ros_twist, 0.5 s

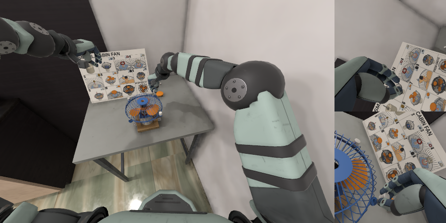R 608 81 173, -1 1 -100, 71 70 -1, 4, tips 14 30 104, 21 47 106, 5 48 105, -9 36 47. L 577 300 334, 41 9 -91, -90 22 -39, 5, tips 13 -31 105, 20 -49 106, 5 -48 106, -8 -34 55. Base. Camera 133 4 542, 66 1 -75, 2 -100 0

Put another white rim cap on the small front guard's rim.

right_twist: {linear: {x: 0.004, y: 0.001, z: -0.018}, angular: {x: 0.00, y: 0.00, z: 0.00}}
right_gripper: {position: 0.000}
right_thumb: {thumb_x: 0.000, thumb_y: 0.000, thumb_z: 0.000}
right_index: {index_x: 0.000, index_y: 0.000, index_z: 0.000}
right_middle: {middle_x: 0.000, middle_y: 0.000, middle_z: 0.000}
right_ring: {ring_x: 0.000, ring_y: 0.000, ring_z: 0.000}
left_twist: {linear: {x: 0.000, y: 0.000, z: 0.000}, angular: {x: 0.00, y: 0.00, z: 0.00}}
left_gripper: {position: 0.006}
left_thumb: {thumb_x: 0.000, thumb_y: 0.000, thumb_z: 0.000}
left_index: {index_x: 0.000, index_y: 0.000, index_z: 0.000}
left_middle: {middle_x: 0.000, middle_y: 0.000, middle_z: 0.000}
left_ring: {ring_x: 0.000, ring_y: 0.000, ring_z: 0.000}
cmd_vel: {linear: {x: 0.000, y: 0.000}, angular: {z: 0.000}}
